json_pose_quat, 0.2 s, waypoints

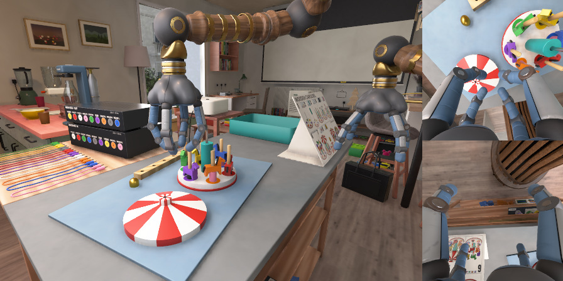R 407 11 131, 0 0 -100, 0 100 0, 195, tips 0 -110 179, 109 0 179, 0 109 179, -109 0 179. L 309 621 171, 0 0 -100, 97 -23 0, 43, tips 0 31 179, 31 0 179, 0 -32 179, -32 0 179. Base. Camera -259 548 346, 96 -3 -28, -3 -100 0
{"right": {"position": [0.407, 0.011, 0.131], "rotation": [0.001, 0.000, -1.000, 0.001], "gripper": 0.195, "thumb": [0.000, -0.110, 0.179], "index": [0.109, 0.000, 0.179], "middle": [0.000, 0.109, 0.179], "ring": [-0.109, 0.000, 0.179]}, "left": {"position": [0.309, 0.621, 0.171], "rotation": [0.003, 0.785, 0.620, 0.000], "gripper": 0.043, "thumb": [0.000, 0.031, 0.179], "index": [0.031, 0.000, 0.179], "middle": [0.000, -0.032, 0.179], "ring": [-0.032, 0.000, 0.179]}, "base": [0.000, 0.000, 0.000]}

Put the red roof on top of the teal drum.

{"right": {"position": [0.407, 0.011, 0.130], "rotation": [0.000, 0.000, -1.000, 0.001]}, "left": {"position": [0.261, 0.635, 0.151], "rotation": [0.000, 0.785, 0.620, 0.000], "thumb": [0.000, 0.032, 0.179], "index": [0.032, 0.000, 0.179], "middle": [0.000, -0.031, 0.179]}}
